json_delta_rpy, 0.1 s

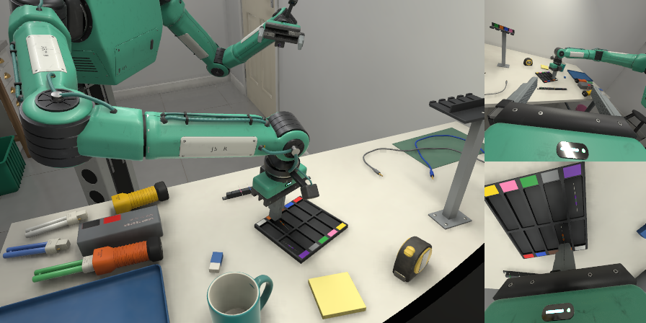R 625 -327 27, -12 8 -99, -55 -83 0, 0. L 534 151 277, 15 -99 -7, -97 -16 20, 110. Camera 762 -899 542, -28 79 -54, 95 30 -6

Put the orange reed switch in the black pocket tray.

{"right": {"position": {"x": -0.3, "y": 0.0, "z": -0.4}, "rotation": {"roll": 0.1, "pitch": 0.2, "yaw": 0.0}}}
